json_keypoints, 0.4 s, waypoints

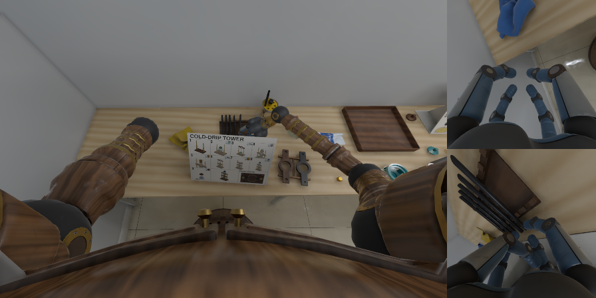R 633 -139 55, 11 50 -86, -99 6 -9, 0, tips 0 34 119, 20 0 179, 0 34 179, -20 0 179. L 205 611 213, 37 31 -87, 33 -93 -19, 38, tips 0 29 179, 29 0 179, 0 -29 179, -29 0 179. Base. Camera 98 -2 951, 45 -1 -89, -2 -100 0
{"right": {"points": [620.5, -198.7, 158.1, 643.4, -139.7, 55.7, 623.5, -138.5, 53.9], "thumb": [0.0, 34.1, 119.4], "index": [19.6, -0.2, 179.0], "middle": [0.3, 34.4, 179.1], "ring": [-20.0, -0.1, 179.3]}, "left": {"points": [160.4, 573.9, 317.4, 214.4, 584.7, 206.9, 195.5, 638.3, 218.1], "thumb": [0.0, 28.9, 179.0], "index": [28.9, 0.0, 178.8], "middle": [-0.1, -28.6, 178.8], "ring": [-28.8, 0.0, 178.8]}, "base": [0.0, 0.0, 0.000]}

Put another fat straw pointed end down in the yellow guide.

{"right": {"points": [623.0, -180.5, 130.1, 647.8, -122.0, 27.8, 627.9, -120.4, 25.8], "thumb": [0.0, 34.1, 121.6], "index": [19.3, -0.2, 179.4], "middle": [0.3, 34.5, 179.0], "ring": [-20.0, -0.4, 179.5]}, "left": {"points": [160.4, 574.5, 317.3, 214.3, 585.5, 206.8, 195.6, 638.3, 217.8], "thumb": [0.0, 28.6, 179.3], "index": [28.8, 0.0, 179.2], "middle": [-0.1, -28.6, 179.2], "ring": [-28.7, 0.0, 179.3]}, "base": [-0.2, -0.1, 0.000]}
